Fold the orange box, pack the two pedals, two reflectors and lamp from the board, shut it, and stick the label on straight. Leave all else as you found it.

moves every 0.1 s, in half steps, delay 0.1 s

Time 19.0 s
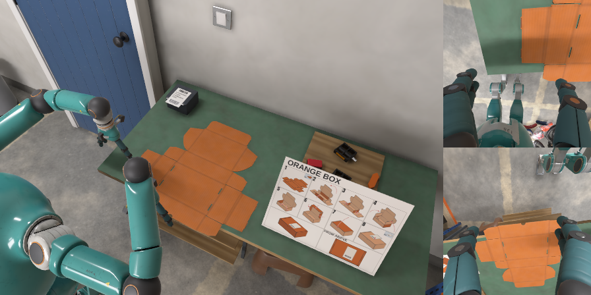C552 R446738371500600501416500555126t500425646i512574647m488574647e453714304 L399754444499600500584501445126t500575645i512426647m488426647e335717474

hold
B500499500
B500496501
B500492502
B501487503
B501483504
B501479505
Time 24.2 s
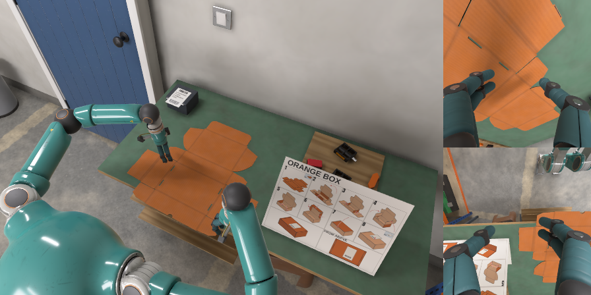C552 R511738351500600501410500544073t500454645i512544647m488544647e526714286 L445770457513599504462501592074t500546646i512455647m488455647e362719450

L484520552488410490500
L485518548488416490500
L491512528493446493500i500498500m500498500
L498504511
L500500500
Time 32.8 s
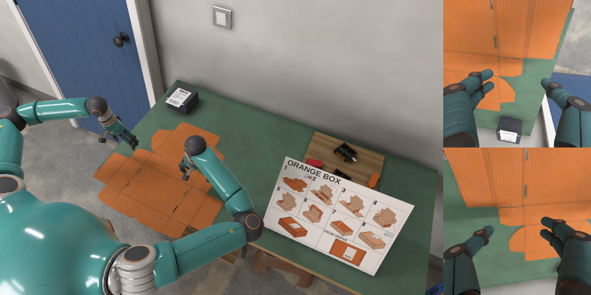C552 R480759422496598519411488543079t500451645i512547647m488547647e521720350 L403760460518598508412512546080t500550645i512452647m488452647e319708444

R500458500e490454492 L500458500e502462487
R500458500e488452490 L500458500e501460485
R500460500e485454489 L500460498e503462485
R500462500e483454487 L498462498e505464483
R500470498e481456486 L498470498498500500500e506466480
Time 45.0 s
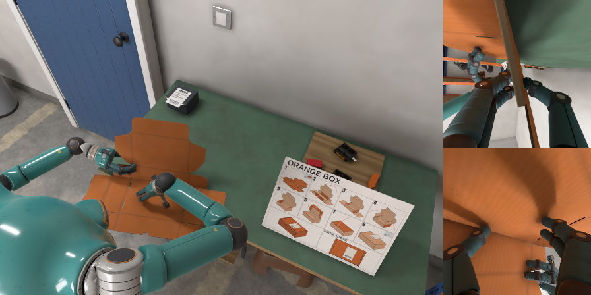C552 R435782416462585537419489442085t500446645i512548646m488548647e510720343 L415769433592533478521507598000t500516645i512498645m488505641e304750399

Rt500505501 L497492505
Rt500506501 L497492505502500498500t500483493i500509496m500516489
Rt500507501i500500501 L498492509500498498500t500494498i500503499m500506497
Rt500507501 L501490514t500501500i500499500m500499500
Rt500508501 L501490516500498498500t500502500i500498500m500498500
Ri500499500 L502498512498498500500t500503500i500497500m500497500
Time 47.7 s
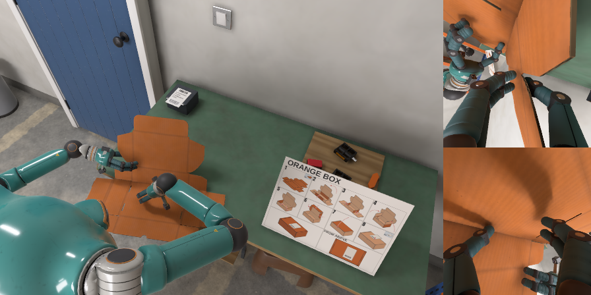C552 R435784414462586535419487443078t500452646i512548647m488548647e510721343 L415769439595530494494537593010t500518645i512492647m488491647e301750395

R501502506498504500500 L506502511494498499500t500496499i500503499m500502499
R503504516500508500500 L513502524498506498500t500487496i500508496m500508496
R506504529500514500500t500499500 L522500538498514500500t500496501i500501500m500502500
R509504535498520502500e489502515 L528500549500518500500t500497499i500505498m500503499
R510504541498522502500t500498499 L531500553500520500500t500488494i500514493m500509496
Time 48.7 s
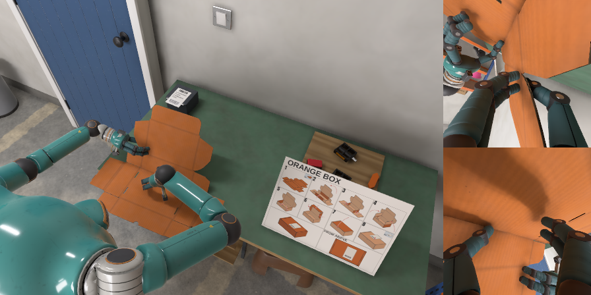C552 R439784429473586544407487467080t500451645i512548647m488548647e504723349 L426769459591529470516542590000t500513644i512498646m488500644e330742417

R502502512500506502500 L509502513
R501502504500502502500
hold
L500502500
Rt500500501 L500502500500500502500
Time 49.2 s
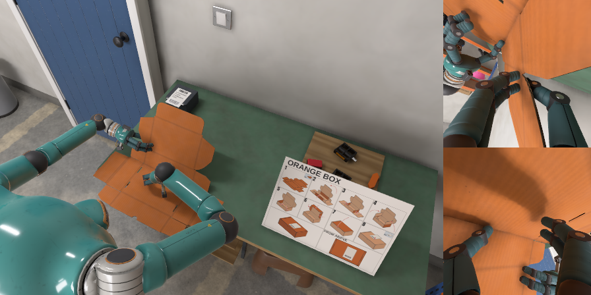C552 R440784431474585545405487471081t500450645i512548647m488548647e503724349 L428769461590529468519542589000t500514644i512498646m488500645e334741419

hold
R496498493
R492490481498498502500
R490486469501492504500
R488490462501486504500t500501500
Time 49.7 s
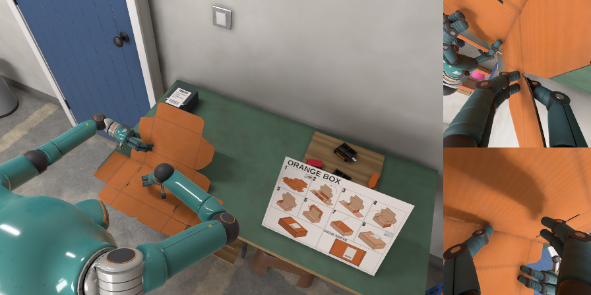C552 R438782428472585544406486468081t500450646i512548647m488548647e505724347 L428769461590530467519542589000t500514644i512498646m488500644e334741419

R491506467501488504500e515498483
R494522483e504504489
R499522496502498502500 L497498495506504499500
R500514498505500503500 L489492486516514499500
R500514498503502505500 L485490478526520497500
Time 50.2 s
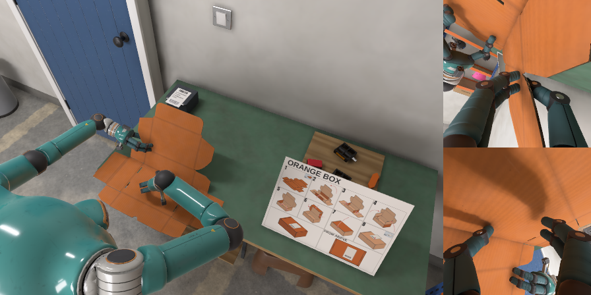C552 R437784423469583546408486463079t500451646i512548647m488548647e507724344 L427768459588531465523537590000t500514644i512498646m488500644e333740419

R500514500503502505500 L485492477529520492500
R500514500503500505500 L483494475531520490500
R498512498504500507500t500499500 L482496473530518488500
R498512498504500507500 L484500473530516488500
R498512500504502507500 L485502475530516488500
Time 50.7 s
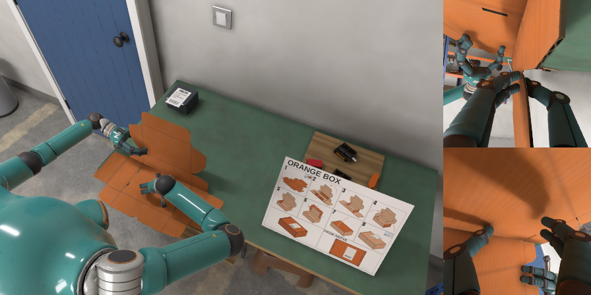C552 R437784423467579551408486463080t500451645i512548647m488548647e508727340 L423766452585532459541508591000t500513644i512499646m488500644e327742417

R500512500504502507500 L488502480523514491500
hold
L498502498502502500500
hold
hold
R500512500504500507500 L494504491512506498500
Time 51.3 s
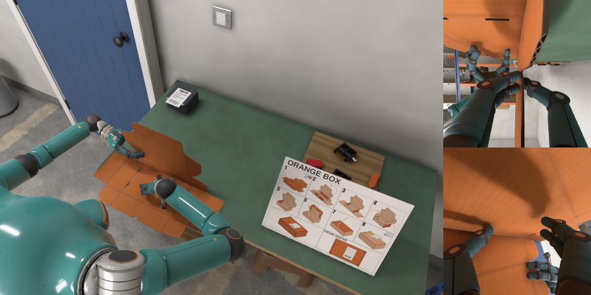C552 R437784423466577554408485464080t500451645i512548647m488548647e508728338 L421766449584532457546497589000t500513644i512499646m488499645e325743416

R502512498508500511500 L490506482523510493500
R501514496511500512500 L489508476527512492500
R500514498513502512500t500499501 L489510478527514492500e489514486
R500514498513502512500 L490512480527516492500
R500512498513502512500 L489514478527516492500
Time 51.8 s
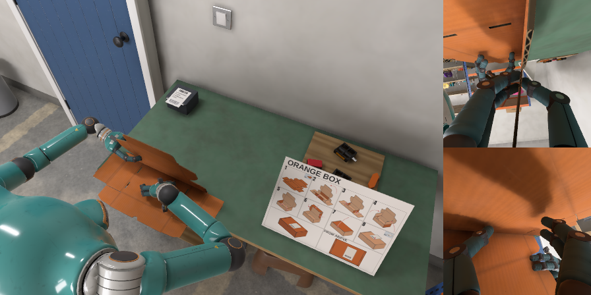C552 R437784422463568563408484463080t500451645i512548647m488548647e508734330 L418768444583535456554475581000t500513644i512499646m488499645e322745413

R498514500513502512500 L490516480527516494500
R498512500511502512500 L492516481526514497500
R498512500506502509500 L496512489516510499500
hold
hold
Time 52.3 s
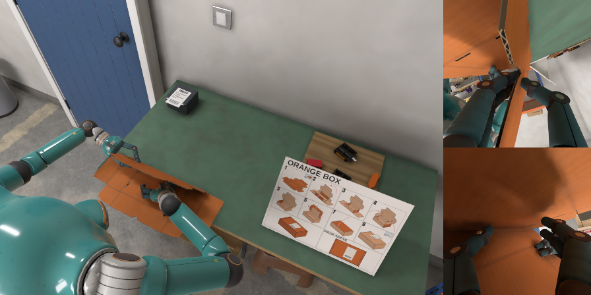C552 R437784422461559571409484463080t500451646i512548647m488548647e507739323 L416770440579540454561457567000t500513644i512499646m488498645e320746412

R498512502502500508500 L498512492508502500500
R498512500506502509500 L492520483516506499500
R498512500508502509500 L489528478520508498500
R500512500506502509500e485524477 L492528481518506498500t500479489i500520488m500519490
R500512500504500507500 L496520491510504500500
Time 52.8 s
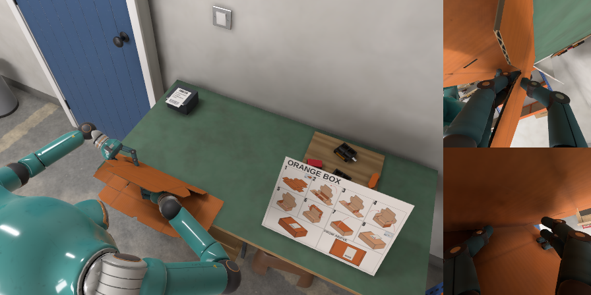C552 R437784422460552575409483463080t500450646i512548647m488548647e504744318 L414774436578543455562448559000t500512643i512499646m488497646e316747409

L499514496
Rt500501500
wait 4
Rt500502501
hold
Rt500502500
hold
hold
hold
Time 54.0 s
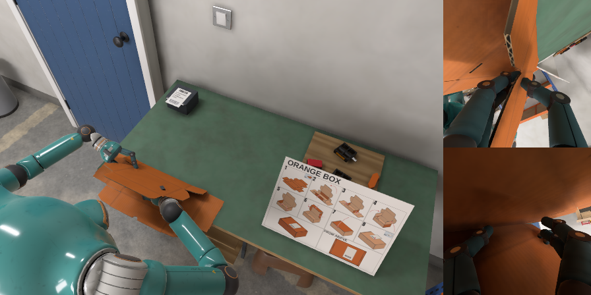C552 R437784422459550576409483463080t500450645i512548647m488548647e504745317 L414774435578544456563446556000t500513643i512500646m488498645e316748409

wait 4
R494506493496500501500
R491504486497502496500t500502501e486518482 Lt500479490m500519489
R490506482496502501500e483522477
R492508483495502505500e487516478
R498510490t500502500
R499510494
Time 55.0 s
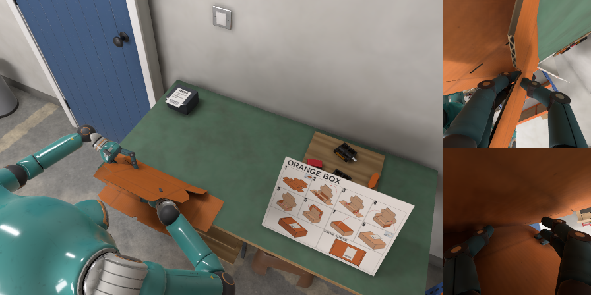C552 R436784419460551576408483464080t500451646i512548647m488548647e501748313 L414774435578544455563446556000t500513643i512500646m488498646e316748408

hold
hold
Li500519488m500520488
hold
Rt500501499
hold
hold
hold
hold
hold
hold
Rt500501501
Lt500480490m500521487
Rt500500501
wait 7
L502506502496498503500
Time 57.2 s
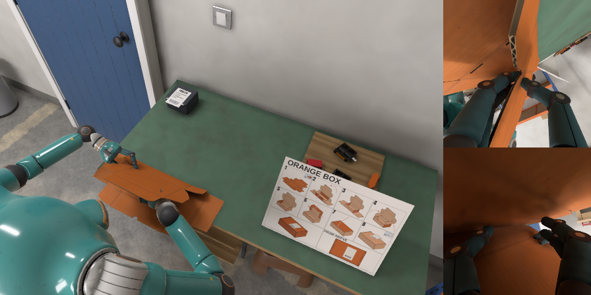C552 R436784418460551576408483464079t500451646i512548647m488548647e501748312 L414775435578544455563446556000t500513643i512500646m488498645e316748408

R500510500490500500500e500500508 L509490516479490506500
R500508500483498495500e500498518 L519474531461482510500
R500508500476496493500e504488532 L522472538453476512500t500481491m500522486
R500508500472496491500t500499500e509478545 L520480537452474514500
R500508500469496488500e512470559 L519486535452472516500
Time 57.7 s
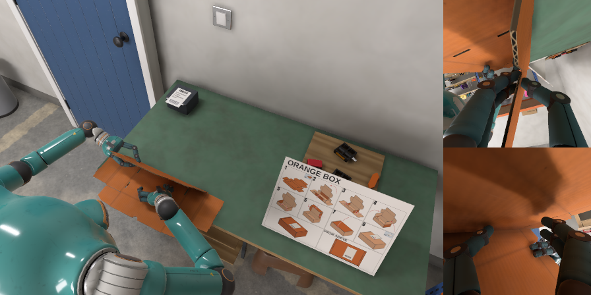C552 R435784419462563568408484463079t500451646i512548647m488548647e502746319 L417769442582536455556472578000t500513644i512500646m488499645e321746412

R500510500465496487500t500499499 L520490537454474515500t500480491i500519487m500520488
R500510500458494484500 L517492533458476517500
R500510500458494482500 L514496530466480515500
R502510498471498488500 L510500518479488508500
R503510495485500495500
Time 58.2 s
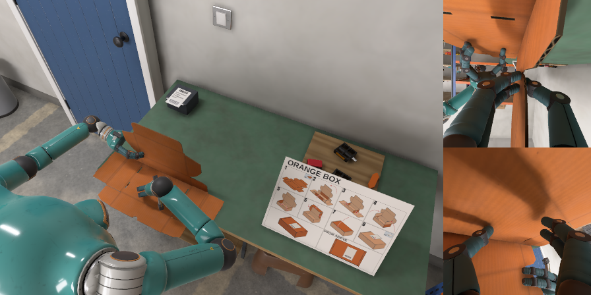C552 R435784419470584545408487463079t500451645i512548647m488548647e502737337 L421766449585532459542505591000t500514644i512501646m488500644e325743416

R503510493t500499501
hold
L500502502t500483493i500514492m500514492
L501502506498498502500t500494498i500505498m500505498
L504504507496498503500t500501500i500499500m500499500
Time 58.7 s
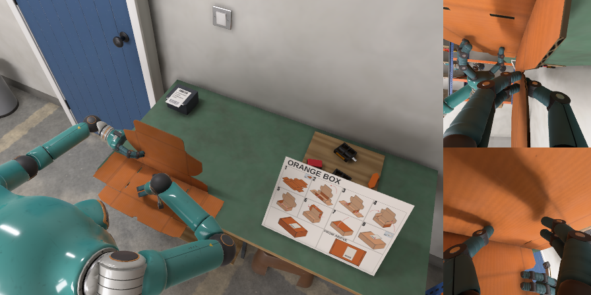C552 R435784419471585543408487463079t500451645i512548647m488548647e502737338 L422766450585532459541506591000t500515645i512500646m488499644e325743416

L506504511496498503500t500502500i500498500m500498500
L506506511496498503500t500503500i500497499m500497500
Rt500498501 L506506509496498503500t500504500i500496500m500496500
L504504507496498503500t500513500i500479500m500482501
L504502507496498503500t500516500i500479500m500478501
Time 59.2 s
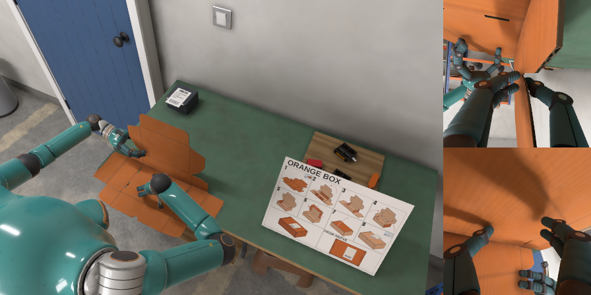C552 R435784419471585543408487463079t500451646i512548647m488548647e502737338 L423767452585533459540510591011t500521645i512493646m488493645e327742417

Rt500498500 L503504505496498501500t500512500i500480500m500481501
L503504504t500504500m500489501
Lt500497501m500495501
hold
Lt500497500
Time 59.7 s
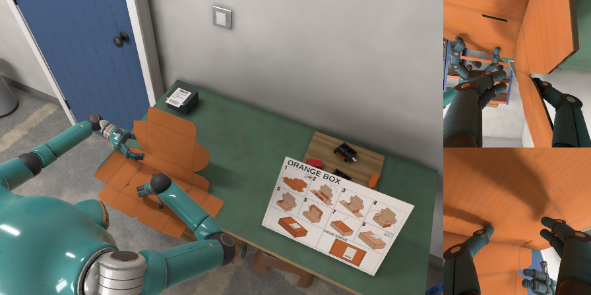C552 R435784419471585543408487463079t500451646i512548647m488548647e502737338 L423768453586532460539511591039t500530646i512473646m488474646e328742417

Lt500500499i500503500m500504500
L500500500i500504500m500505500
Lt500501500m500505500
Li500504500m500505500
Li500504500m500505500
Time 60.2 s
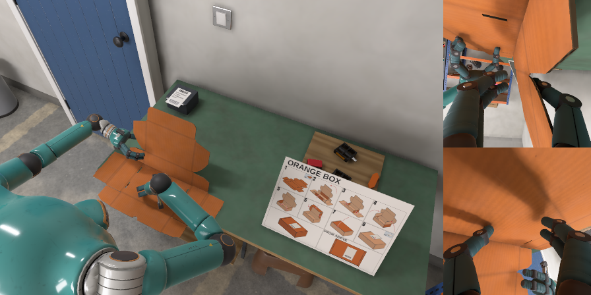C552 R435784419471585543408487463079t500451646i512548647m488548647e502737338 L423768453586532460539511591035t500530645i512477646m488479647e328742417

Li500504500m500505500
Li500504500m500505500
Li500504500m500505500
Rt500497499 Li500504500m500505500
Li500504501m500505500
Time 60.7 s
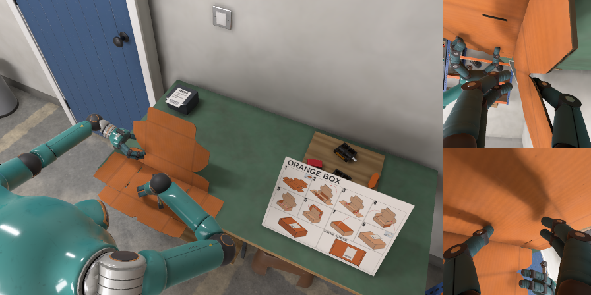C552 R435784419471585543408487463079t500451646i512548647m488548647e502737338 L423768453586532460539511591029t500530645i512483646m488486647e328742417

Li500504501m500505500
Li500504500m500505500
Li500506500m500505500
Li500506500m500505500
Rt500498501 Li500505500m500504500
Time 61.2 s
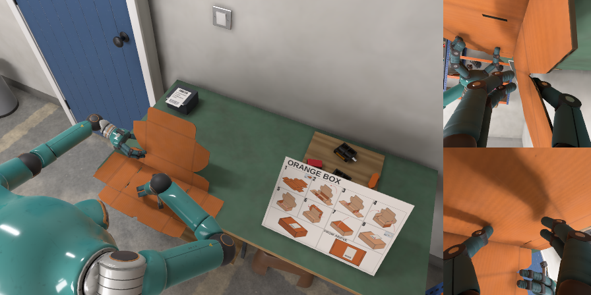C552 R435784419471585543408487463080t500451645i512548647m488548647e502737338 L423768453586532460539511591022t500531645i512489647m488493647e328742417

Li500506500
Lt500496500i500503499m500502499
Lt500487497i500508496m500508496
Lt500498500i500502500m500501500
Lt500492498i500507498m500506498
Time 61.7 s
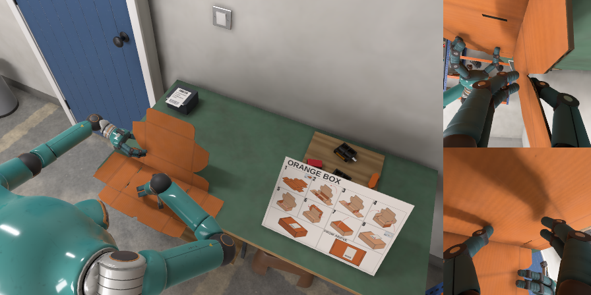C552 R435784419471585543408487463080t500451645i512548647m488548647e502737338 L423768453586532460539511591008t500523644i512497645m488499645e328742417

Lt500486495i500512495m500511495
Lt500475490i500519490m500518490
Li500516491m500516491
L500500502t500480491i500516492m500516492
hold
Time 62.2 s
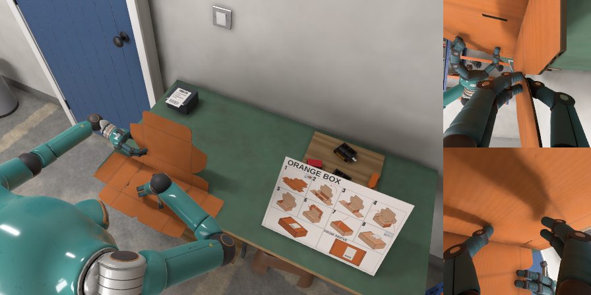C552 R435784419471585543408487463080t500451645i512548647m488548647e502737338 L423768453586532459539511591000t500518643i512503644m488504643e328742418

L500498502t500480490i500516491
Lt500479490
hold
L500496502
hold
R502512498499502504500 L500496500502500500500
R501512496506504507500 L494496491513506495500
R501512496513504512500 L488496480524512489500
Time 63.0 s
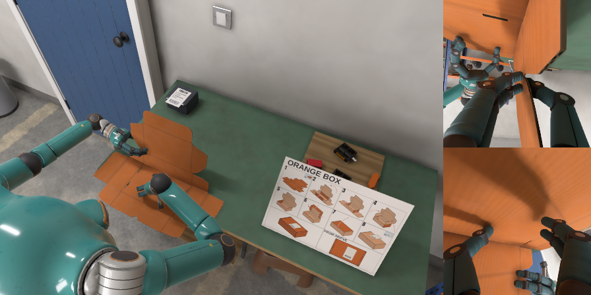C552 R435784419470584545408487463080t500451645i512548647m488548647e502738336 L423767453585533459540510591000t500518643i512503644m488505644e328742417

R501512496515504513500 L487500474530516488500
R501512496517506515500 L486502472532518487500
R501512496517506515500 L486506470532518487500
R501512496517504515500 L486506470533518489500
R502514498519504512500 L486508472533518491500
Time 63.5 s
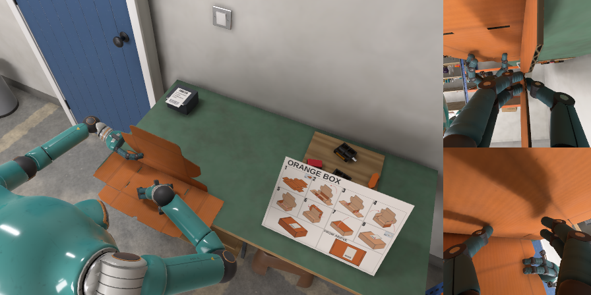C552 R435784418465572560408485464081t500450645i512548647m488548647e502744324 L419768446583535456552480583000t500518643i512503644m488505644e322744414

R502514498519504512500t500499501e495520456 L489512474533520491500
R500514500517504515500t500499501 L488518472531520492500
R500512500517504515500 L487524468531518494500t500480491i500517490m500516490
R500512500515502511500 L489532466532516496500
R500510500510502508500e484518473 L489536467530512496500e485518475
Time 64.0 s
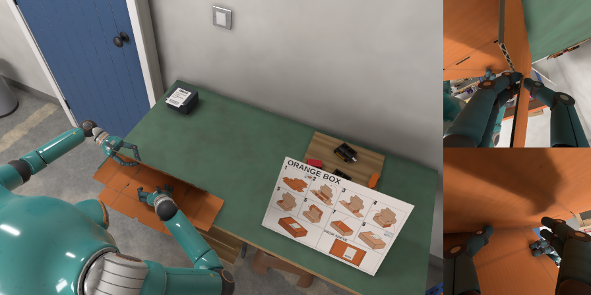C552 R435784418462556574408484464080t500450646i512548647m488548647e499750313 L415772439579542455561452563000t500518643i512503645m488504644e317746410

R500510502504502507500e487514484 L494528479518508498500
hold
Rt500500499 Lm500519488
hold
Rt500501500
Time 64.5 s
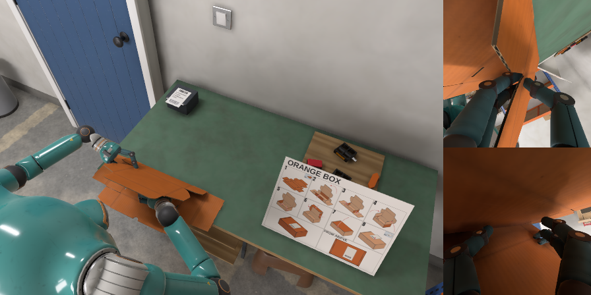C552 R435784418461552576408483465080t500450645i512548647m488548647e498752310 L413775435578545456563444554000t500517643i512503645m488503645e315748408

R500508500
hold
Rt500501500
hold
hold
hold
hold
Lt500481492m500520487
hold
Rt500502501
hold
hold
Rt500502500
hold
hold
hold
hold
hold
hold
Lt500482493m500521486
hold
hold
hold
Rt500502500
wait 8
Li500517489m500522485
hold
Rt500502501
hold
hold
hold
hold
hold
Rt500502500
hold
hold
hold
Rt500502500
hold
Lt500483494m500522484
hold
Rt500502500
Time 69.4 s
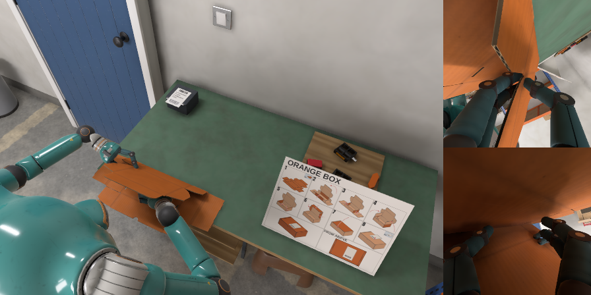C552 R436784418461552576408483465080t500451646i512548647m488548647e498751310 L413775435578545456563444554000t500518643i512504644m488504645e315748408

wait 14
Lm500523484
hold
hold
hold
hold
hold
hold
hold
hold
hold
hold
hold
hold
hold
Lt500483494m500523483
hold
hold
hold
hold
hold
hold
Rt500503500
hold
hold
hold
hold
hold
hold
Rt500502501
hold
Li500517489m500524482
hold
hold
Rt500502500
hold
hold
hold
Rt500502500
hold
hold
hold
hold
Rt500502500
hold
hold
hold
hold
hold
R500508498487490498500 L512490510476488505500
R501506496478482492500 L521472522457478509500
R504506497474484491500t500503500 L525470532449474512500
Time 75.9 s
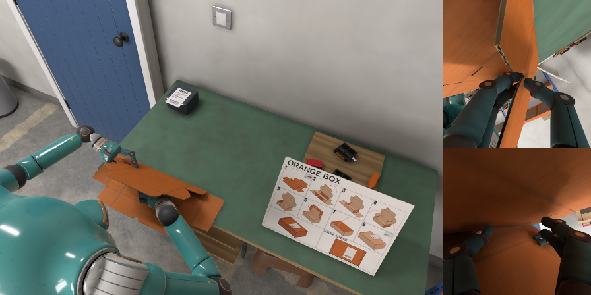C552 R436784418459556572409483461080t500450645i512548647m488548647e502747315 L414773437580542457560451563000t500518643i512504644m488504644e317747409

R502506498473488489500 L523476532449474512500
R498506500471492486500e515460564 L521482532450474514500
R496506501466494484500 L521486532452474514500
R496506503461492481500 L519490531456476515500
R498508502459492478500t500500501 L516492527464480513500
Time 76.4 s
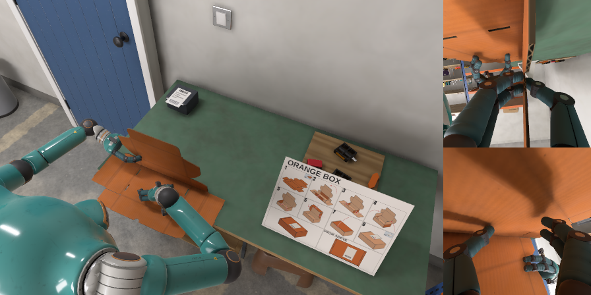C552 R436784418463577552411485458078t500452645i512548647m488548647e505736333 L419767446585534459546492588000t500519644i512504644m488506643e322745413

R498508500471496486500 L510494518479488508500t500481493m500520484
R499510496t500499501
Rt500498501
Rt500498500
Rt500498500 L500500502t500485494i500513492m500515489
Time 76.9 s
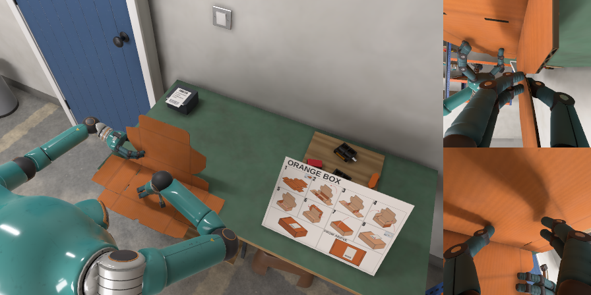C552 R435784418469587539411488457078t500453646i512548647m488548647e504733340 L421767449586533461540506592000t500520644i512504644m488507643e323744415

Rt500498500 L503500505498500500500t500495499i500504498m500505497
Rt500498500 L504500509496498501500t500501500i500499500m500499500
Rt500498500 L504500509t500502500i500498500m500498500
L504502509496498501500t500503500i500497500m500497500
L504504507496498503500t500504500i500496500m500496500
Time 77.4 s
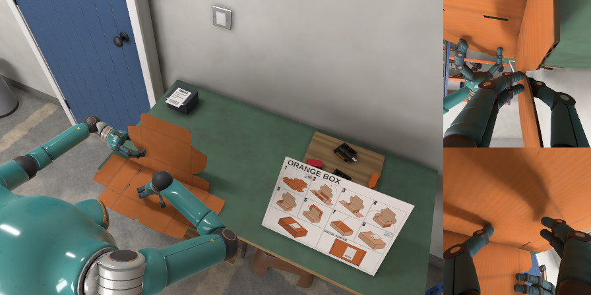C552 R435784418469587539411488457080t500451646i512548647m488548647e504733340 L422766450586533461539508592002t500522645i512502645m488505643e325743416

L503504505495498503500t500513500i500480501m500477502
L503504505495496503500t500516500i500474501m500470503
L503504505t500511500i500478501
L503504504496498501500t500503500i500483501m500483501
L503504504494498501500t500498501i500490501m500491501
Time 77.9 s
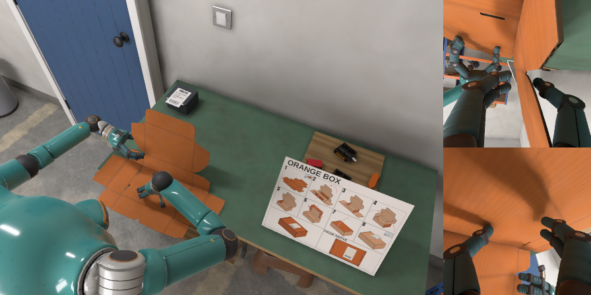C552 R435784418469587539411487457080t500451645i512548647m488548647e504733340 L423767452586533462536512592043t500537645i512478646m488477646e326743416

L501502504496498503500t500495500
Lt500495500
Lt500496500m500499500
hold
L496502501t500504500i500495500m500495500
